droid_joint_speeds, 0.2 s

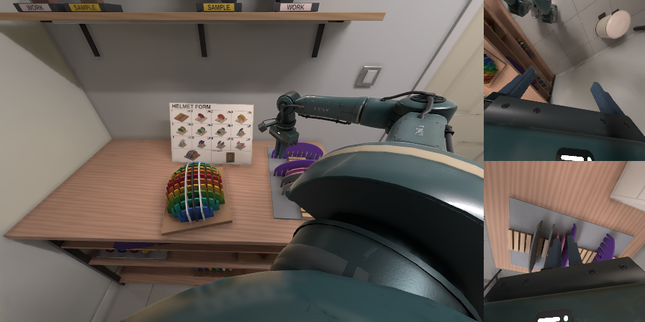R joints 63 92 -72 96 -90 81 -68, 355 -539 171, 0 0 -100, 95 -31 0, 13. L joints 169 73 -126 119 -51 115 -131, 271 330 458, 1 0 -100, 0 100 0, 110. Torso joints 468. Base. Head -45 41. Camera 89 -60 585, 54 -54 -65, -71 -71 0

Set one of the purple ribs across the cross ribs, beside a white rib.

[-0.09, 0.25, -0.05, -0.21, 0.16, -0.13, 0.25, 0.88, 0.00, 0.00, 0.00, 0.00, 0.00, 0.00, 0.00, 0.00, 0.000, 0.000, 0.000, 0.00, 0.00, 0.00]
